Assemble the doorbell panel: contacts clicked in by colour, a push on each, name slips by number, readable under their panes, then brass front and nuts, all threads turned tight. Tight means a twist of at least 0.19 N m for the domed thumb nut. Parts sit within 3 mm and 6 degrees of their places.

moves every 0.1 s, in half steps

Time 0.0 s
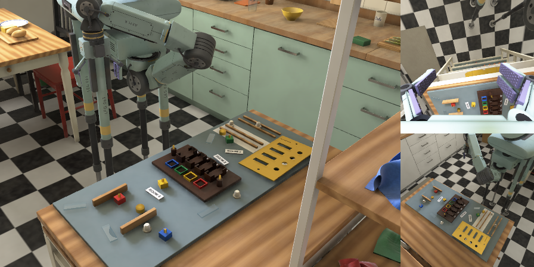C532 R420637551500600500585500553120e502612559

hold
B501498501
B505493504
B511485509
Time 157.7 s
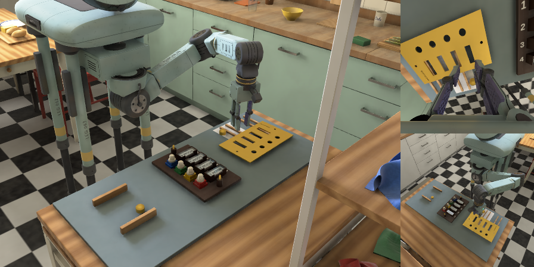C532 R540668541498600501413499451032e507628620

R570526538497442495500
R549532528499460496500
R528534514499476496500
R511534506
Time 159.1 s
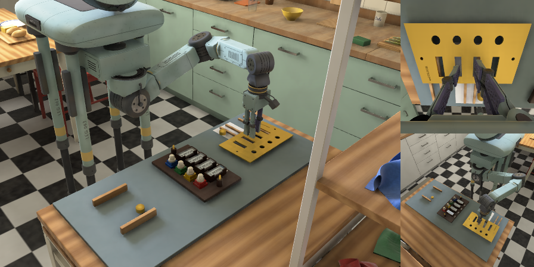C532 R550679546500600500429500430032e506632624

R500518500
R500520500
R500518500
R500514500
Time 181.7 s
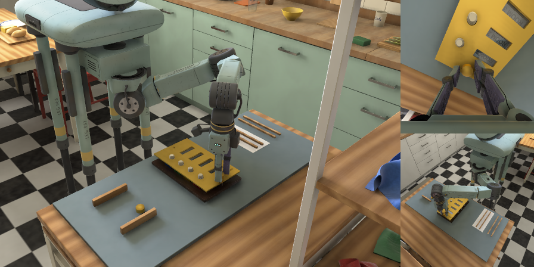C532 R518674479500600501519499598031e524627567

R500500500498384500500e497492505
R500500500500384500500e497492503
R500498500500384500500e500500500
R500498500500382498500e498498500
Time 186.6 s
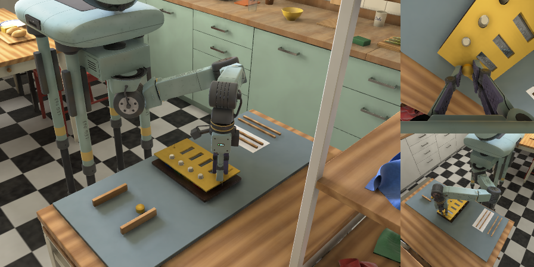C532 R518674479500600499520501598023e526634566

R502500502502616500500e498494498
R502500502502614500500
R502500502502614500500e502504498
R502500502502606500500e498492498
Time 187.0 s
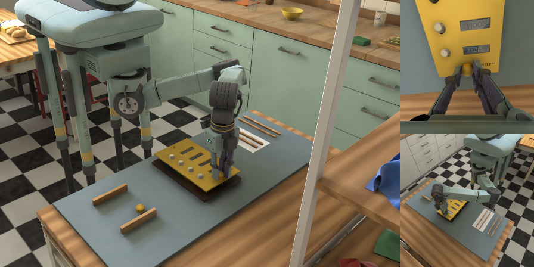C532 R518674479499600500586501550023e527636566

R502500500502568498500
R502500500500528498500
hold
hold
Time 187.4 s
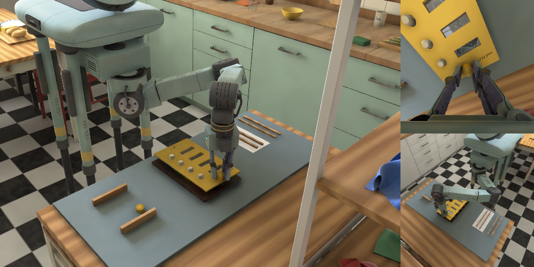C532 R518674479500600500598500521023e526635566

R502500500500498500510
R502500500500498500508
hold
hold
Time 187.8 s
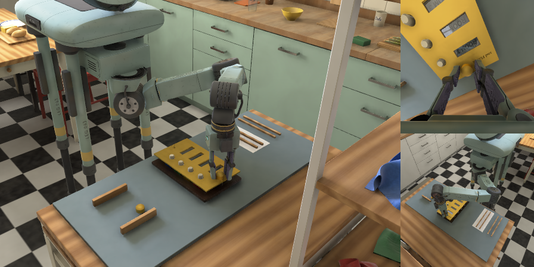C532 R518674479499600500598501522031e526635566

R500500500500492498500
R500500500500452498500
R500500500500410500500
R500500500500390500500
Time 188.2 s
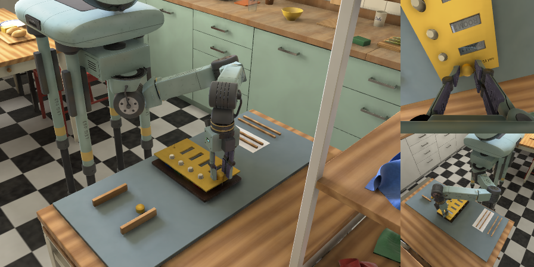C532 R518674479500600500585500552031e526632567

R500500500500384500500e486460509
R500500500500384500500
R500498500500384500500e493484504
R500500500498384500500e497494503
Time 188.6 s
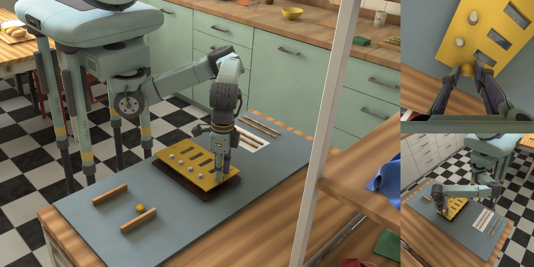C532 R518674479500600501516499599031e523625568

R500500500498386500500e502506502
R500498500500386498500e500500500
R500500500500382500500e503508497
R500500500500386500500
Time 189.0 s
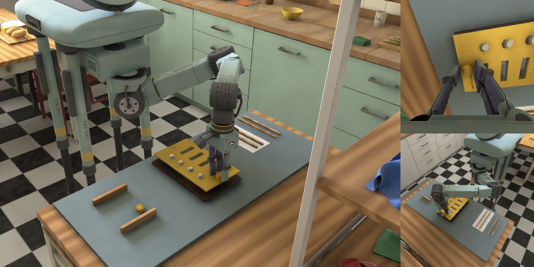C532 R518674479500600500436500577031e523626568

R500500500500388500500e500500502
R500500500500386498500e500502502
R500502500500384500500e502506502
R500500500500386500500e500500502
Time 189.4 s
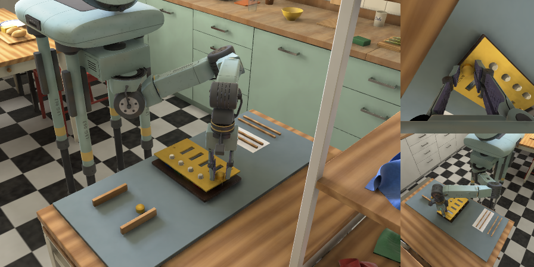C532 R518674479500600500400500503031e523626568

R500498500500386500500e502502500
R500500500500386498500e500500502
R500500500500384498500e500502502
R500500500500384500500e500500500
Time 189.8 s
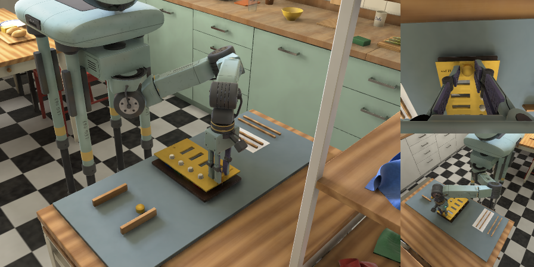C532 R518674479500600500432500427031e523626568

R500500500500386500500e498494500
R500500500500384500500e498496500
R500500500500386498500e498498502
R500500500500384498500e502504500
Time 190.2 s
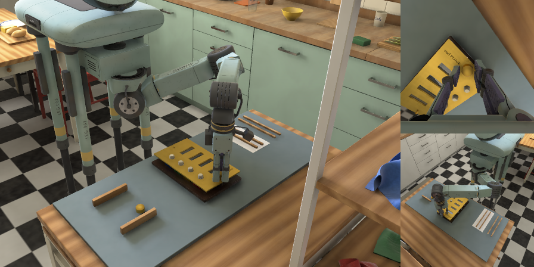C532 R518674479500600500509500400031e523625568

R500500500500384500500e500500500
R500500500498384500500e502504500
R500500500500392500483
R498500500500432500500
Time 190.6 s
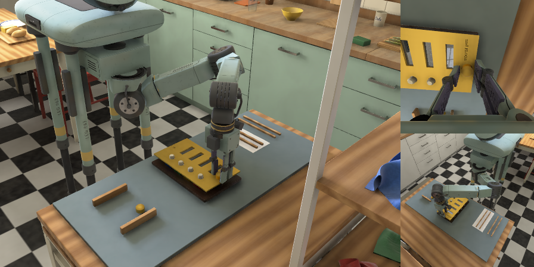C532 R518674479500600500580500439031e523625568

R500500500500474500500
hold
hold
hold
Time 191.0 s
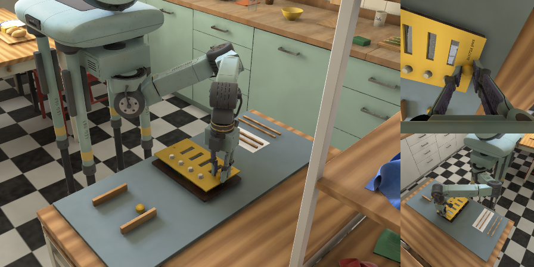C532 R518674479500600500586500449023e522624568

hold
hold
R502500500500548498500e510522498
R502500500500594500500
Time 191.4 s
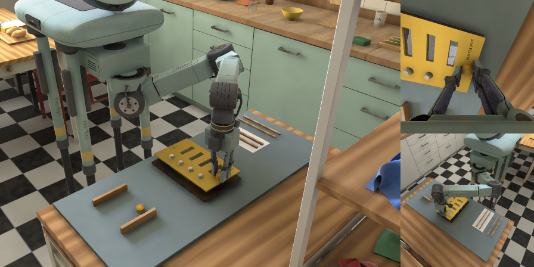C532 R518674479500600500578500438023e523625568

R502500500500612500500
R500500500500616500500
R500500500500616500500
R500500500500616500500
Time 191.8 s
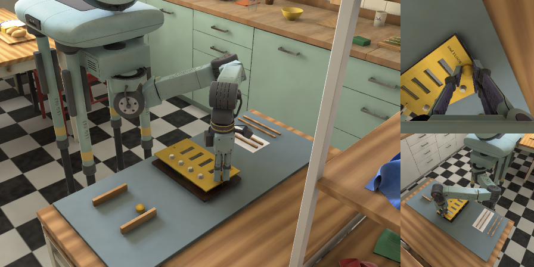C532 R518674479500600500506500400023e526633567

R500500500500614500500e502508500
R500500500500616502500
R500500500500614502500e500500500
R500500500500616502500e500500502
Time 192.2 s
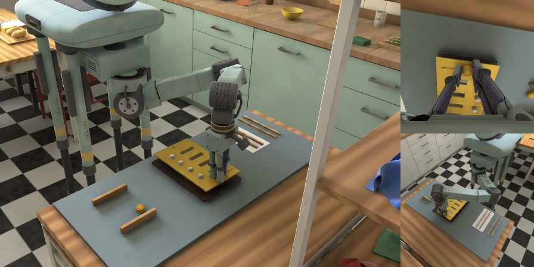C532 R518674479500600500429500430023e526634566

R500500500500616500500
R500500500500614502500e498496502
R500500500500614502500
R500500500500616502500e497492505
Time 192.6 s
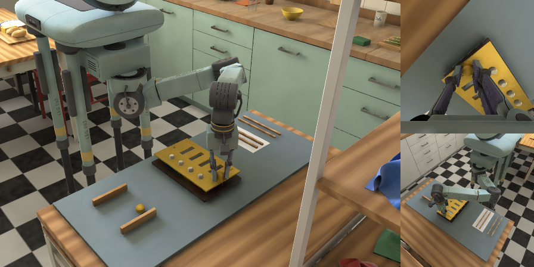C532 R518674479500600500400500507023e526635566

R500500500500614502500
R500500502500616502500e502504500
R500500502500616502500e499494504
R500500502502616500500
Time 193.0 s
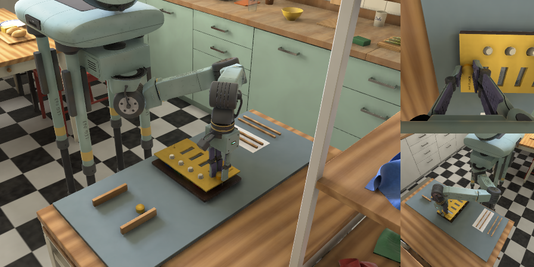C532 R518674479500600499440500580023e526634566

R500500502502616500500e498494498
R500500502502616500500
R500500502502614500500e500500498
R500500502502614500500e498494498
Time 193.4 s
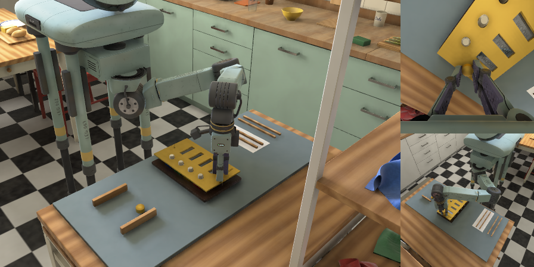C532 R518674479500600499520501598023e526635566

R500500502502616500500
R502500502502614500500e500496498
R502500502502614500500e499496496
R502500502502608500500
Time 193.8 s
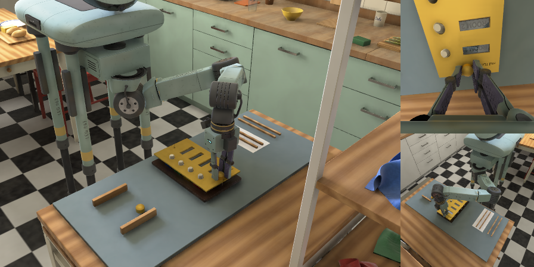C532 R518674479499600499587501549023e526635566

R502500500502568498500
R502500500502524498500
hold
hold
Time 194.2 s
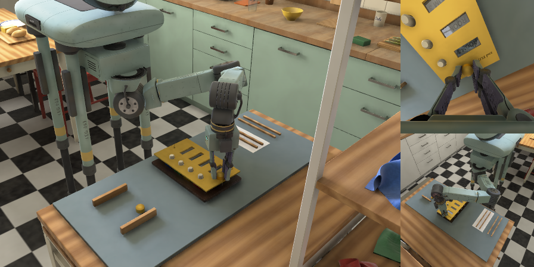C532 R518674479499600500598501521023e527637565

R502500500500500498510
R502500500500500498508
hold
hold
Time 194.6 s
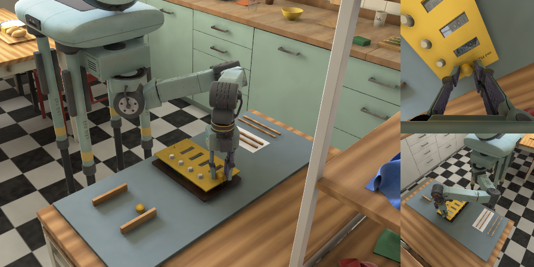C532 R518674479500600500598500521031e527637566

R500500500500474500500
R500500500500428500500
R500500500500396500500
R500500500500386500500e488462509
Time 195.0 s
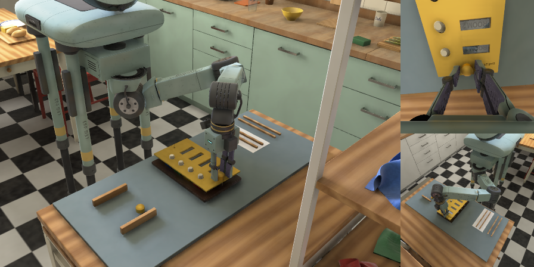C532 R518674479500600500573500568031e526634566

R500500500500384500500
R500498500500384500500
R500500500498384500500
R500500500498386498500e495490505
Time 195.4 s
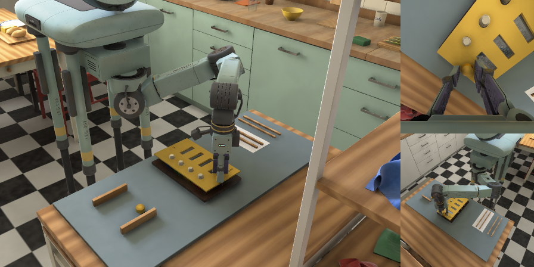C532 R518674479500600500496500600031e523626568

R500500500500386498500e498498502
R500500500500386500500e502504500
R500498500500386500500e500500502
R500500500498384500500e502504500
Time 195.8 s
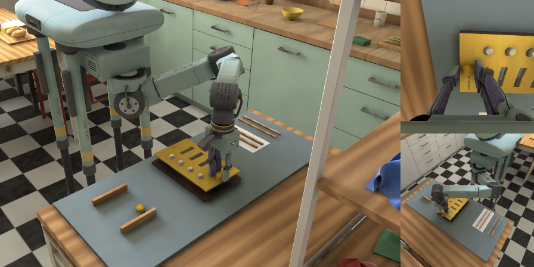C532 R518674479500600500422500563031e523626568

R500500500500384500500
R500500500500386500500e502504500
R500500500500386498500
R500502500500384500500e504508501
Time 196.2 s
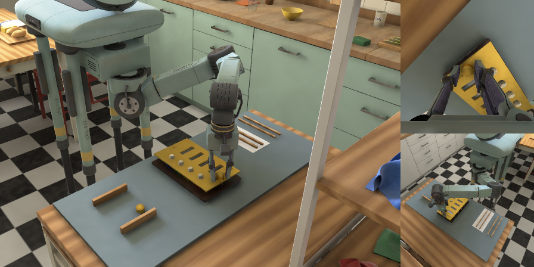C532 R518674479500600500401500484031e523625568

R500498500500384500500e500500502
R500500500498386500500e504510499
R500500500500384498500e498498502
R500500500500386500500e502504500
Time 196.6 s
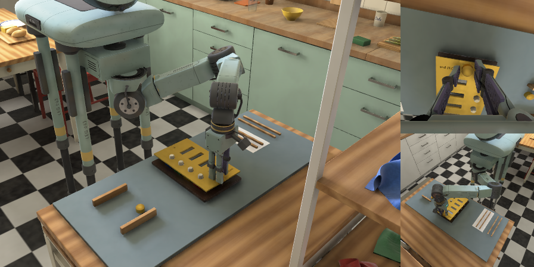C532 R518674479500600500448500415031e523626568

R500500500500386500500e498496500
R500500500500386500500e500500500
R500500500500384500500e498496500
R500500500500384500500e502504500
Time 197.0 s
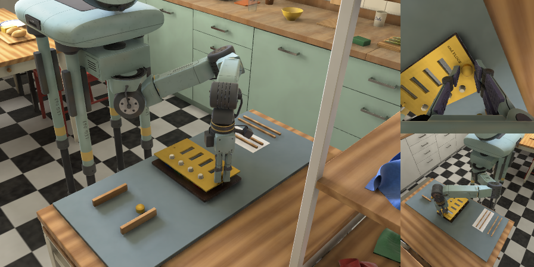C532 R518674479500600500528500404031e523626568

R500500500500386498500e500500500
R498500500500384498500
R500500500500408500483
R500500500500454500500
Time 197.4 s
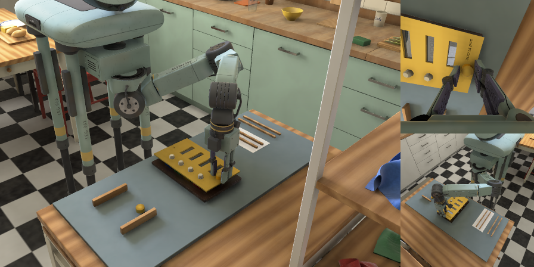C532 R518674479500600500585500447029e522623568

hold
hold
hold
hold
